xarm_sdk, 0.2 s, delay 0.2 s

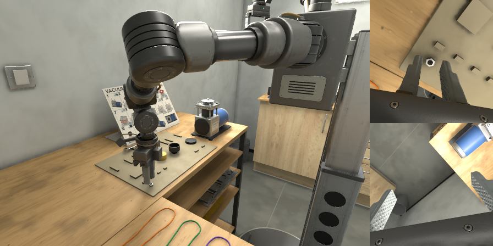R 337 -302 532, 0 0 -100, 53 85 1, 110. L 419 466 38, 0 0 -100, 34 -94 0, 27. Base. Camera -8 886 444, 53 -78 -34, -83 -56 0
right.set_servo_cartesian([337.2, -301.9, 532.1, 179.7, 0.1, 148.1])
right.set_gripper_position(850)
left.set_servo_cartesian([419.2, 466.1, 37.6, -179.9, -0.2, 19.7])
left.set_gripper_position(207)
base.move(0.0, 0.0, 0.0)

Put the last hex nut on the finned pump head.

right.set_servo_cartesian([337.6, -302.1, 532.0, 179.7, 0.1, 148.1])
left.set_servo_cartesian([419.4, 465.9, 20.5, -179.9, -0.2, 19.7])
left.set_gripper_position(68)
